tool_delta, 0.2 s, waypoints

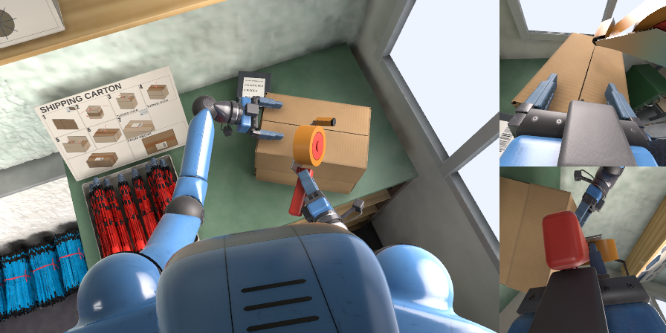R 150 1100 403, -32 22 92, -42 -90 8, 26. L 84 1166 610, 95 32 0, 0 0 -100, 94. Base. Camera 1416, 0 93 37, 100 0 0

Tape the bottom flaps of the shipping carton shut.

R454499514499489528474 L495500502500499500500 B500500500
